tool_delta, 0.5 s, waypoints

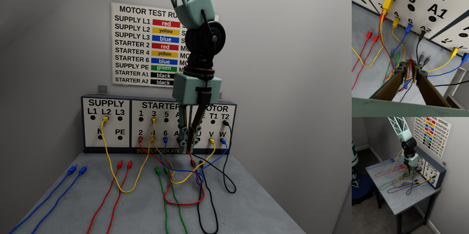R 53 241 557, -5 99 13, 91 -1 42, 12. Base. Camera 337, 2 24 97, 100 -7 0

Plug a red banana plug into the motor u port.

R534576508497500532488 B500500500
